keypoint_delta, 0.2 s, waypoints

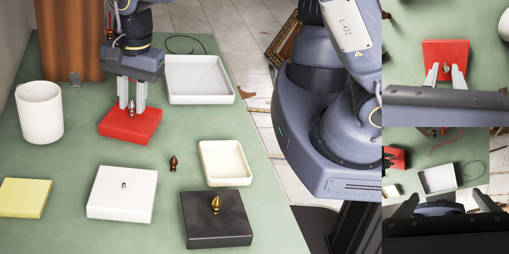R 0 205 962, 0 100 0, 0 0 100, 110. L -74 465 714, 0 100 0, -94 0 34, 26. Camera 1320, 5 58 81, 100 -9 0

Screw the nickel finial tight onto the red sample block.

R500500500500500500500500500 L501499500496500476500501524
